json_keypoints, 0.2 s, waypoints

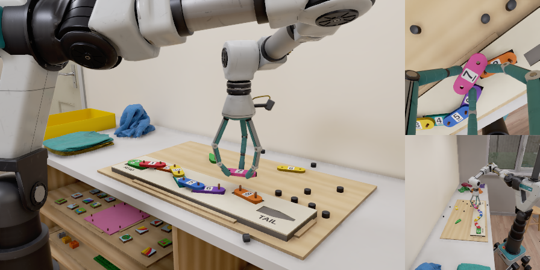R 303 -435 77, 1 0 -100, -98 17 -1, 44, tips 0 -26 200, 27 16 200, -24 14 200. Base. Camera -555 -499 409, 95 17 -26, 17 -98 -2
{"arm": {"points": [301.8, -434.8, 197.1, 334.7, -440.4, 77.5, 271.7, -429.4, 76.7], "thumb": [0.0, -26.1, 199.9], "index": [27.1, 16.0, 199.7], "middle": [-23.8, 13.8, 199.8]}, "base": [0.0, 0.0, 0.000]}

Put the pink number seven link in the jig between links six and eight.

{"arm": {"points": [273.8, -413.8, 191.0, 298.3, -414.1, 71.0, 249.4, -411.6, 71.0], "thumb": [0.0, -21.7, 199.0], "index": [24.1, 14.3, 198.7], "middle": [-20.3, 9.8, 198.8]}, "base": [-0.3, 0.0, 0.000]}
